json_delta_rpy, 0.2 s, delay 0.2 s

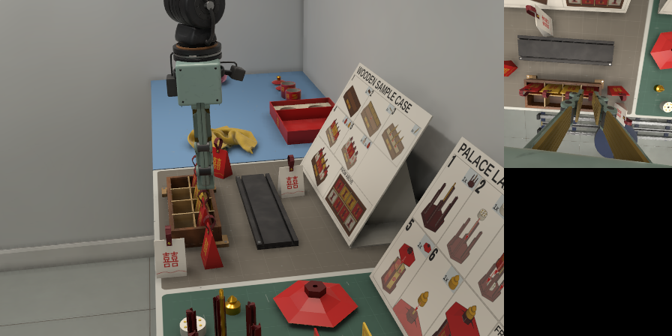R 709 365 138, 1 1 -100, -7 -100 -1, 24. Camera 644 -803 651, 12 91 -40, 99 -15 -3

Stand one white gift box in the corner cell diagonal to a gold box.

{"arm": {"position": {"x": 22.3, "y": 17.2, "z": 2.8}, "rotation": {"roll": -0.1, "pitch": 0.3, "yaw": -8.4}}}
